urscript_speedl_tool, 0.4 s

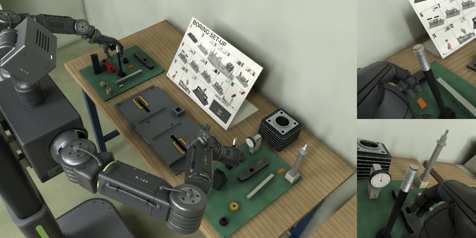R 194 1068 731, 16 94 32, 98 -10 -18, 32, tips 13 17 105, 20 61 105, 5 62 105, -8 34 56, -18 33 50. L -283 1067 1290, 25 93 -26, -87 10 -48, 32, tips 13 -17 105, 20 -61 106, 5 -62 105, -8 -34 56, -18 -33 50. Base. Camera 1162, 0 76 65, 100 0 0

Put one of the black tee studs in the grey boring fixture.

speedl(in_tool([0.000, -0.010, 0.091, -0.01, -0.01, 0.05]), a=5) # right
rq_move(153) # right
set_thumb([0.000, 0.000, 0.000]) # right
set_index([0.000, 0.000, 0.000]) # right
set_middle([0.000, 0.000, 0.000]) # right
set_ring([0.000, 0.000, 0.000]) # right
set_little([0.000, 0.000, 0.000]) # right
speedl(in_tool([0.000, 0.000, 0.000, 0.00, 0.00, 0.00]), a=5) # left
rq_move(154) # left
set_thumb([0.000, 0.000, 0.000]) # left
set_index([0.000, 0.000, 0.000]) # left
set_middle([0.000, 0.000, 0.000]) # left
set_ring([0.000, 0.000, 0.000]) # left
set_little([0.000, 0.000, 0.000]) # left
set_base([0.000, 0.000, 0.000])
